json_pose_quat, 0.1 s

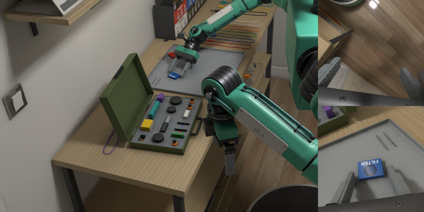R 601 -411 20, 45 69 -56, 84 -55 0, 60. L 342 490 343, -1 0 -100, -30 96 0, 110. Base. Camera 295 1333 1118, 19 -79 -59, -98 -16 -10
{"right": {"position": [0.601, -0.411, 0.020], "rotation": [0.223, -0.777, -0.421, -0.412], "gripper": 0.060}, "left": {"position": [0.342, 0.490, 0.343], "rotation": [0.003, 0.150, -0.989, -0.001], "gripper": 0.110}, "base": [0.000, 0.000, 0.000]}

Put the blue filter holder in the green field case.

{"right": {"gripper": 0.020}}
